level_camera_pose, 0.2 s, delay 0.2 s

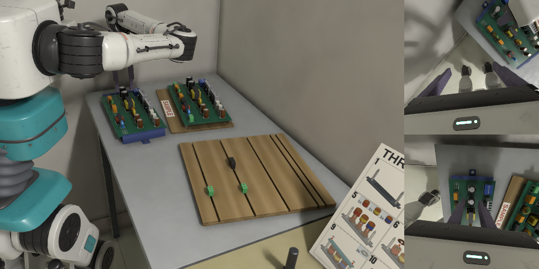R -262 563 1180, 0 100 0, 95 0 31, 39. L -434 466 1077, 0 100 0, 97 0 -23, 128. Base. Camera 643, 2 54 84, 100 -3 0
R434641545500600500595500531039 L392617519500600500597500477128 B500500500

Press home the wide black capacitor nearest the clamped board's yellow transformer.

R434647545500600500596500528039
